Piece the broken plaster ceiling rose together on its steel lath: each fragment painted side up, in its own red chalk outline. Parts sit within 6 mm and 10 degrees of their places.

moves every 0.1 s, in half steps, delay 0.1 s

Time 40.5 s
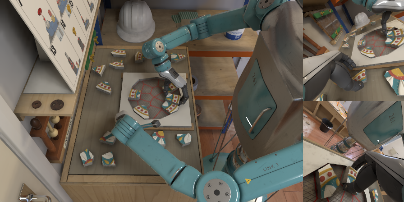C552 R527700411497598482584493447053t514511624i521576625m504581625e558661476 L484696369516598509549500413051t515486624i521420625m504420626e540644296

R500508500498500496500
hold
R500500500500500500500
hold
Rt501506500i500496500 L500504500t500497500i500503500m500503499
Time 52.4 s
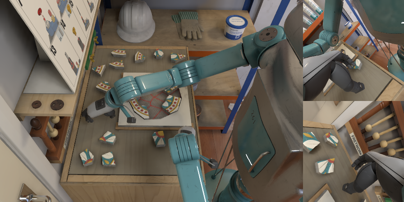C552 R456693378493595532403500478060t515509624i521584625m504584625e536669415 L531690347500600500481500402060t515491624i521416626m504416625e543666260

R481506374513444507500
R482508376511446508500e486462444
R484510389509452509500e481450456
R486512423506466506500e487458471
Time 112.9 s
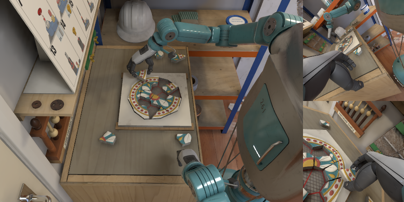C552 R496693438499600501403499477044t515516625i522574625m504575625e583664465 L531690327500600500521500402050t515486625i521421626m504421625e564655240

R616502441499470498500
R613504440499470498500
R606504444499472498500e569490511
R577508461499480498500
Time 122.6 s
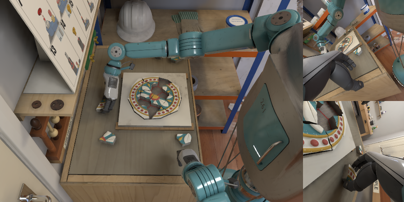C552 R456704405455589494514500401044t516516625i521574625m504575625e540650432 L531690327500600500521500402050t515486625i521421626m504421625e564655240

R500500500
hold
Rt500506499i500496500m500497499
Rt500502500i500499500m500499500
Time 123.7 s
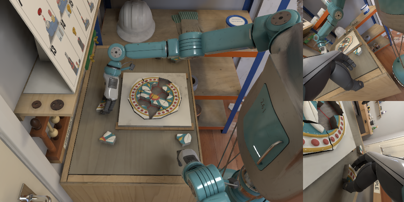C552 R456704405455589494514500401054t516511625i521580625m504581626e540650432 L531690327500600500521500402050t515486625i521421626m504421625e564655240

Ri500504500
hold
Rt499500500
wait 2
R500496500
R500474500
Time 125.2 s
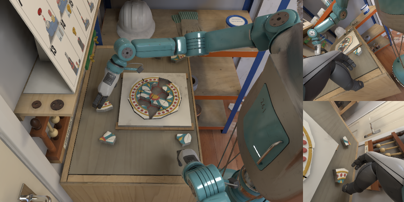C552 R456694405469593517454500411063t515507625i522585625m504585626e546655440 L531690327500600500521500402050t515486625i521421626m504421625e564655240

R495498498487598489500
R496500500486598491500
R495500503484598495500
R495500503483598498500
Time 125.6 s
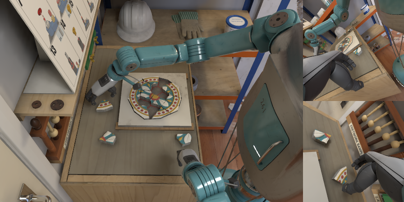C552 R456694405491597522407500464063t515507625i522585625m504585626e546658435 L531690327500600500521500402050t515486625i521421626m504421625e564655240

R497500504483598498500
R497498504483598502500
R499500503485598506500
R500504504486596508500
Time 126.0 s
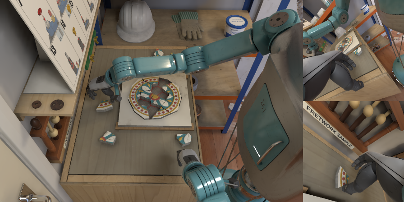C552 R455693405503599510406499535063t515507625i522585625m504585626e543660423 L531690327500600500521500402050t515486625i521421626m504421625e564655240

R502508504489588508500
R503514501492564506500
R502516499496538505500
R501512502499516503500
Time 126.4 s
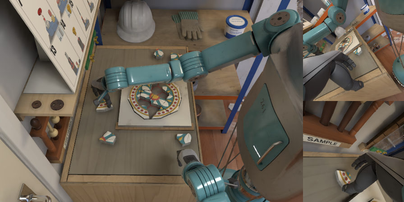C552 R455696405500600501439499579063t515508625i522585625m504585626e540656410 L531690327500600500521500402050t515486625i521421626m504421625e564655240

R500504500500504500500
hold
hold
R500516500t500502500i500497500m500497500
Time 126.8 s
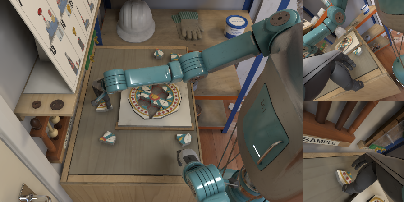C552 R455697405500600501442499582063t515508625i522585625m504585626e539655409 L531690327500600500521500402050t515486625i521421626m504421625e564655240

R500530500497500499500t500504500i500495500m500495500
R502534499i500495500m500495500
R502528499t500504500i500495500m500495500
R500516500t500504500i500495500m500495500
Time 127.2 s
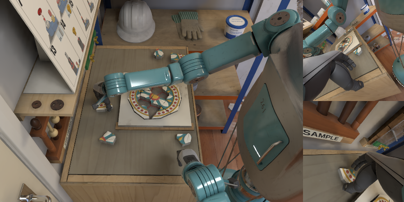C552 R456702405500600500443500582055t515511625i521581625m504581626e540656408 L531690327500600500521500402050t515486625i521421626m504421625e564655240

Rt500504500i500495500m500495500
Rt500504500i500495500m500495500
R500500500t500504500i500495500m500495500
Rt500504500i500495500m500494500
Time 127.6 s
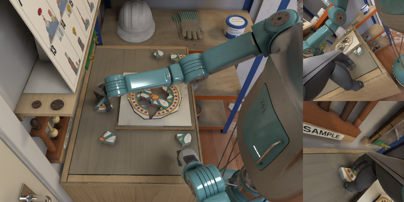C552 R456703405500600500442500582045t515515625i521575625m504575626e540657408 L531690327500600500521500402050t515486625i521421626m504421625e564655240

Rt500499500i500495500m500499500
Rt500504499i500499499m500499499
Rt500509499i499498499m500498499
Rt501511499i499498499
Ri499495499m500497499
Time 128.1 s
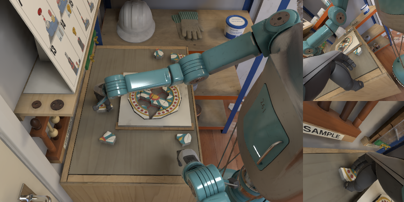C552 R456704405500600500442500582042t515516624i521573625m504573625e540657408 L531690327500600500521500402050t515486625i521421626m504421625e564655240

Rm500496499
R500496500t500508499
R500476500e496496514
R501454502500498500500e496496518
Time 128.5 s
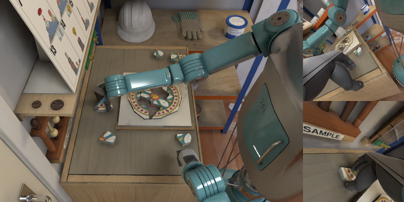C552 R456703405500600500442501582041t515517625i521573625m504573625e540657408 L531690327500600500521500402050t515486625i521421626m504421625e564655240

R510452506500488500500e505508527
R522462511500476500500
R542480523500454500500
R560494532500434500500
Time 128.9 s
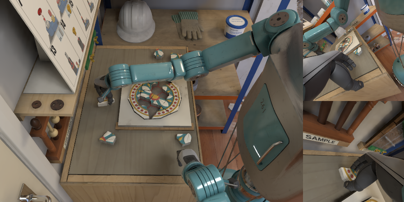C552 R459694407500600500432500573041t515517625i521573625m504573625e541659414 L531690327500600500521500402050t515486625i521421626m504421625e564655240

R573498538500420500500
R583498542499408498500e587530630
R588500546499402498500e592506635
R588500546499402498500e593484627
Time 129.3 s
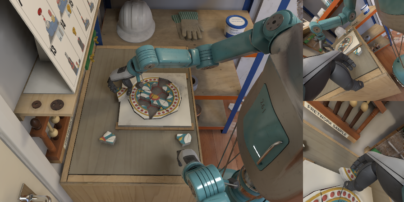C552 R475693415500600500402500520041t515517625i521573625m504573625e558669438 L531690327500600500521500402050t515486625i521421626m504421625e564655240

R590500545499402498500
R590500545499400498500
R588500546497400499500
R586498547497402499500e552450563
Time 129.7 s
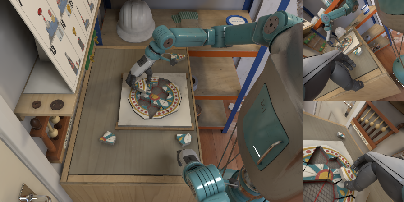C552 R495693424500600501414501449041t515517625i521573625m504573625e577663463 L531690327500600500521500402050t515486625i521421626m504421625e564655240

R584500548497404499500e536460542
R583502546499406498500e524468528
R567504537499424498500
R542508523499452498500t499508499i500495500
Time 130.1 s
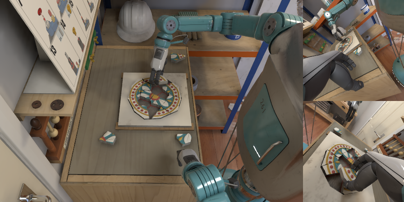C552 R513694433499600501467501406041t515517625i521573625m504573625e586654473 L531690327500600500521500402050t515486625i521421626m504421625e564655240

R520510512499476498500
hold
Rt499505499i500497499m500497499
hold
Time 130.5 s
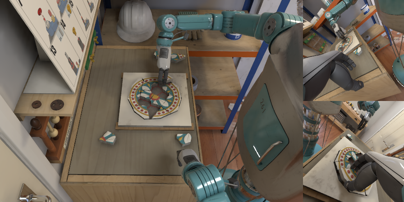C552 R517695435500600500483500402041t514517624i521572626m504573625e587652474 L531690327500600500521500402050t515486625i521421626m504421625e564655240

Rt500506499
R500502500499502498500
R499504498499504498500i500497500
R499508498497504499500t501508499
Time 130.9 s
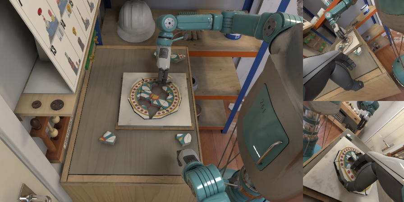C552 R517695435500600500481500402041t514516624i521572625m504573625e587653474 L531690327500600500521500402050t515486625i521421626m504421625e564655240

R500514500493502504500t501509499i500495499
R502514504488502504500m501496499
R503508505486500503500t501508499
R500506504487500505500
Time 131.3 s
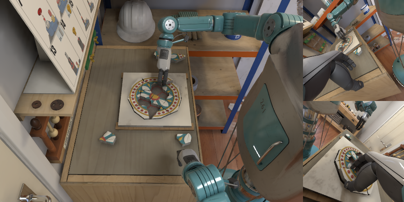C552 R517698436499600494480494402041t514517624i522572625m504573625e588654473 L531690327500600500521500402050t515486625i521421626m504421625e564655240

R500510504489500506500
R502508504493500504500
R501504502
hold
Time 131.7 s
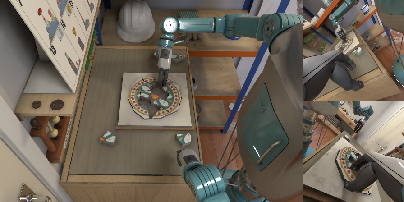C552 R517699436495599487480486403041t514517624i522572625m504573625e591656473 L531690327500600500521500402050t515486625i521421626m504421625e564655240

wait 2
Rt500504500i500498500m500498500
R499500498t500499500i500501500m500501500
hold
R501496497t500499500i500502500m500502500
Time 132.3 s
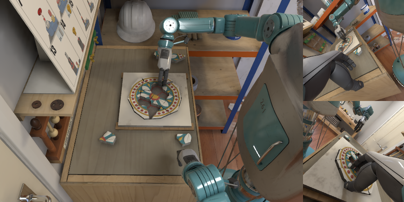C552 R517699436495599487480486403043t514515624i522573625m504574625e591656473 L531690327500600500521500402050t515486625i521421626m504421625e564655240

R501484497t500498500i500502500m500502500
R500472500t500497500i500503500m500504500
R498472508499508498500t500492500i500510500m500510500
R498478522501524497500t501494500i499510500
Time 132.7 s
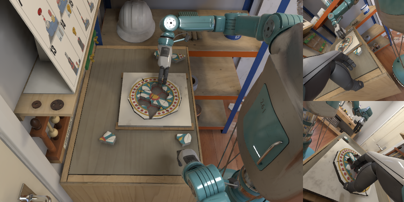C552 R517695436495599487480486403048t514513624i522576625m504577625e591655473 L531690327500600500521500402050t515486625i521421626m504421625e564655240

R497488545504550498500i499508500m500507500
R495494566505572497500
R493498576504586495500
R492500579504590495500i500501500
